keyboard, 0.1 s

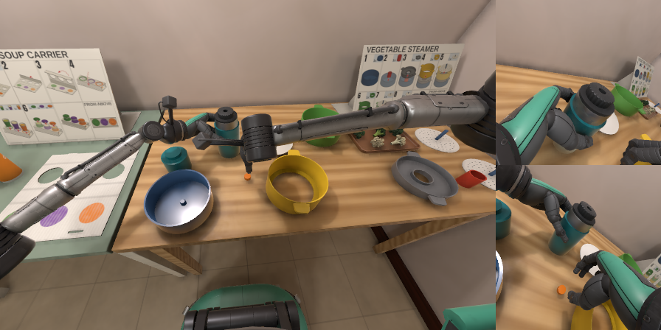R 9 367 314, 1 100 5, 2 -5 100, 36, tips 15 21 125, 24 72 125, 6 72 125, -10 40 66, -22 39 60. L -65 357 439, 89 46 -2, -3 1 -100, 72, tips 15 -3 124, 23 -90 126, 5 -90 126, -10 -43 56, -22 -42 51. Base. Head -5 39. Camera 446, 1 77 64, 100 -2 0

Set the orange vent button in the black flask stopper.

R> f6 s1 q1 L> x15
